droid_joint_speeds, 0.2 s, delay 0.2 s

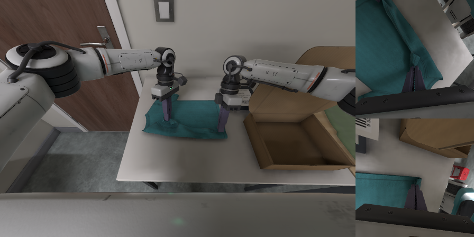R joints 84 35 -97 83 -75 95 -43, 415 -191 35, -42 1 -91, -91 -3 42, 3. L joints 90 7 -107 59 -67 87 -73, 478 48 33, -31 0 -95, -81 53 27, 4. Torso joints 333. Base. Head 0 54. Camera 142 0 492, 58 0 -81, 0 -100 0

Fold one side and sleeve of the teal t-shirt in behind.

[0.01, -0.08, 0.01, -0.18, 0.06, 0.10, -0.08, 1.00, 0.18, 0.18, 0.02, 0.38, 0.09, 0.04, 0.63, 0.95, -0.001, 0.000, 0.000, 0.00, 0.00, 0.00]
